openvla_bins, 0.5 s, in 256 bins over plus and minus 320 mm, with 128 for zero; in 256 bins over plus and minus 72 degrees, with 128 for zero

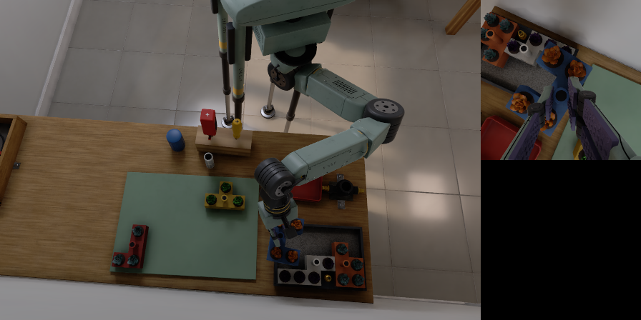R 108 204 881, 14 67 73, -93 34 -13, 19. Base. Camera 1085, 1 -34 -94

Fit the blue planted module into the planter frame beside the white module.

138 141 150 128 124 117 0 128 128 128
